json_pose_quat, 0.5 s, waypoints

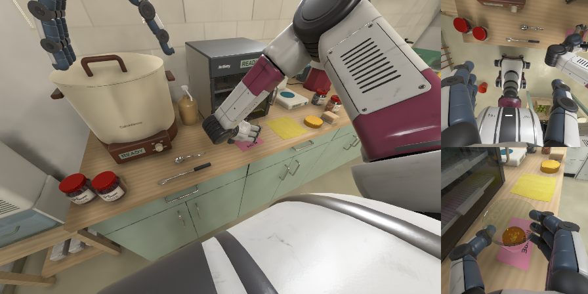R 547 -360 83, 36 -79 -50, -91 -41 0, 58, tips 0 -41 145, 23 33 147, 0 34 147, -23 31 147. L 460 -6 417, 0 0 -100, 0 -100 0, 126, tips 0 76 145, 23 -74 147, 0 -74 147, -23 -74 147. Camera 140 -36 468, 65 -30 -70, -42 -91 0
{"right": {"position": [0.547, -0.360, 0.083], "rotation": [0.271, 0.727, -0.470, 0.420], "gripper": 0.058, "thumb": [0.000, -0.041, 0.145], "index": [0.023, 0.033, 0.147], "middle": [0.000, 0.034, 0.147], "ring": [-0.023, 0.031, 0.147]}, "left": {"position": [0.460, -0.006, 0.417], "rotation": [0.000, 1.000, 0.000, 0.000], "gripper": 0.126, "thumb": [0.000, 0.076, 0.145], "index": [0.023, -0.074, 0.147], "middle": [0.000, -0.074, 0.147], "ring": [-0.023, -0.074, 0.147]}}

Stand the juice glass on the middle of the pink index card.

{"right": {"position": [0.544, -0.370, 0.079], "rotation": [0.279, 0.719, -0.483, 0.416], "gripper": 0.043, "thumb": [0.000, -0.018, 0.141], "index": [0.023, 0.020, 0.144], "middle": [0.000, 0.022, 0.144], "ring": [-0.023, 0.017, 0.144]}, "left": {"position": [0.460, -0.005, 0.417]}}
